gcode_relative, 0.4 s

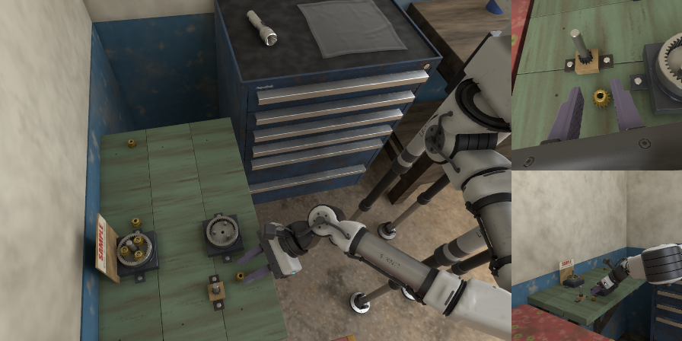R 709 138 55, 76 15 -64, 20 -98 0, 32. Camera 765 321 786, -15 -51 -85, -98 18 6

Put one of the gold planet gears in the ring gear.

G91 G1 X8.8 Y1.7 Z-21.6
